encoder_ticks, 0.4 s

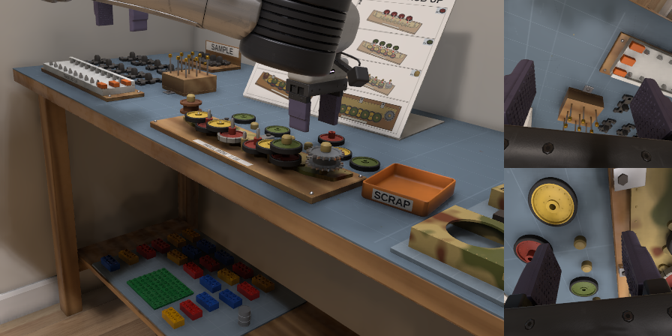R joints 61 68 -68 101 79 -87 -48, 484 -432 63, 0 0 -100, -98 20 0, 61. L joints 88 21 -84 108 90 -96 87, 448 18 181, 0 0 -100, 0 100 0, 94. Torso joints 352. Base. Camera -296 -889 323, 74 56 -37, 61 -79 4
2739,2825,1276,3196,2943,1060,1506,61,3050,2287,1093,3278,3072,959,3039,94,352,0,0,2048

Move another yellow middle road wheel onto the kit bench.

2758,2816,1271,3399,2948,1009,1714,61,3050,2287,1093,3279,3072,959,3039,94,352,0,0,2048
